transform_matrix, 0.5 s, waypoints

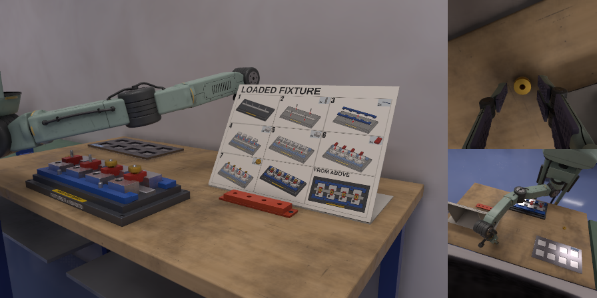R 837 -306 895, 0 0 -100, -28 -96 0, 48. Base. Camera -38 -1004 1164, 72 66 -22, 67 -74 -2
matrix: 0.959 -0.283 -0.004 0.837 -0.283 -0.959 -0.001 -0.306 -0.004 0.002 -1.000 0.895; gripper: 0.048
base: 0.000 0.000 0.000

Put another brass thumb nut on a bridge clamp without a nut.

matrix: 0.961 -0.277 -0.004 0.837 -0.277 -0.961 -0.002 -0.306 -0.003 0.003 -1.000 0.881; gripper: 0.032
